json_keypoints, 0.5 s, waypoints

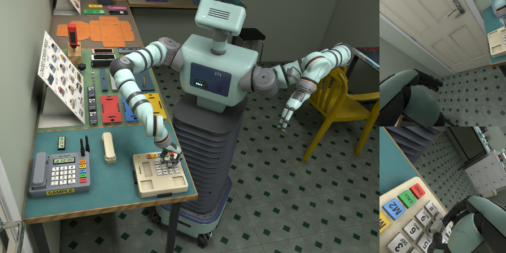R 509 7 46, 20 -4 -98, -60 78 -16, 7, tips 16 25 91, 15 51 92, 6 38 53. L 378 361 313, 0 0 -100, -98 19 0, 81, tips 13 10 103, 18 -89 104, 3 -90 105. Base. Camera 1342 328 933, -75 -24 -61, -38 92 11
{"right": {"points": [484.4, 11.9, 163.1, 516.9, -3.6, 47.8, 500.6, 17.6, 43.5], "thumb": [15.7, 24.8, 90.6], "index": [14.9, 50.9, 91.6], "middle": [5.6, 37.9, 53.1]}, "left": {"points": [377.2, 360.4, 432.8, 328.2, 370.4, 312.7, 426.9, 350.9, 312.9], "thumb": [12.7, 10.3, 103.3], "index": [17.8, -89.0, 104.3], "middle": [3.4, -89.5, 105.2]}, "base": [0.0, 0.0, 0.000]}

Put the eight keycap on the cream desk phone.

{"right": {"points": [484.9, 13.1, 157.6, 515.1, 0.2, 41.8, 503.1, 15.9, 38.6], "thumb": [14.7, 33.8, 87.6], "index": [16.9, 41.4, 86.2], "middle": [5.7, 37.4, 53.3]}, "left": {"points": [377.5, 360.4, 432.7, 328.5, 370.4, 312.6, 427.1, 350.8, 312.8]}, "base": [0.2, 0.2, 0.000]}
